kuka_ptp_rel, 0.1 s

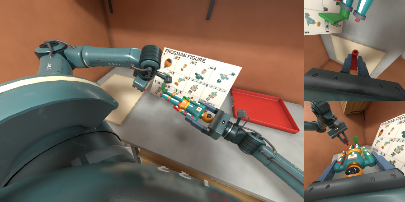R joints 62 14 -91 76 2 35 -120, 438 174 156, -10 99 6, 99 10 1, 102. L joints 82 82 -80 133 -118 107 -23, 354 415 194, 18 49 -85, -90 -27 -34, 18. Torso joints 393. Base. Head 47 44. Camera 86 60 525, 49 53 -69, 73 -68 0

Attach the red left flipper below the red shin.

R: PTP_REL {A1 -0.09, A2 -0.09, A3 0.01, A4 -0.28, A5 -0.02, A6 0.20, A7 -0.02}
R: GRIP(91.6)
L: PTP_REL {A1 5.61, A2 -3.45, A3 -6.02, A4 -1.82, A5 1.94, A6 1.54, A7 0.20}
L: GRIP(0.0)
